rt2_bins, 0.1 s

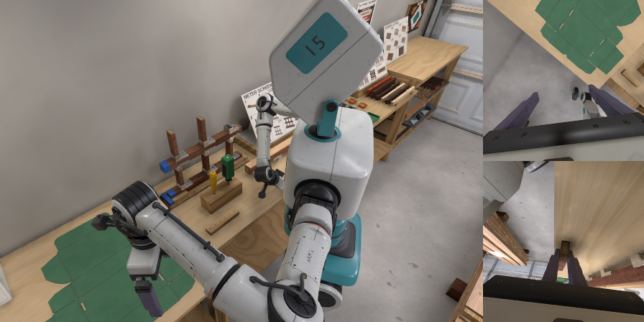R 180 -306 23, -34 -62 -71, 88 -48 0, 19. L 346 455 383, 0 0 -100, 33 -94 0, 128. Base. Camera 63 718 1020, 25 -72 -64, -95 -32 -1

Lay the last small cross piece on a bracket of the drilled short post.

0 128 128 128 128 128 128 255 128 128 128 128 128 128 0 128 128 128
